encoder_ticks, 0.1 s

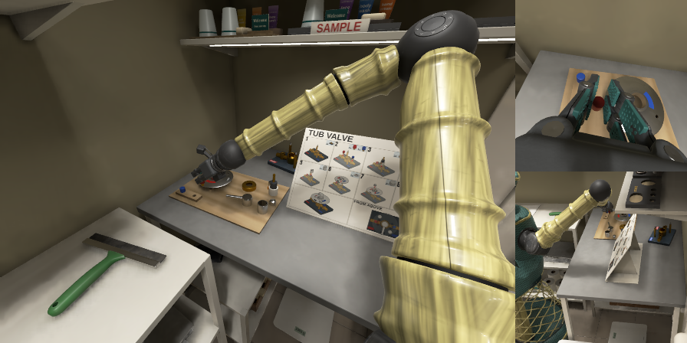R joints 146 38 26 122 46 21 92, 787 -179 96, 73 30 -61, 36 -93 -3, 19. Torso joints 463. Base. Head -30 31. Camera 128 -46 495, 74 -43 -52, -51 -86 0
3711,2485,2344,3430,2568,2291,3100,19,463,0,0,2048,1702,2401

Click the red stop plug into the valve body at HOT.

3768,2422,2252,3404,2702,2262,3083,1,463,0,0,2048,1702,2401
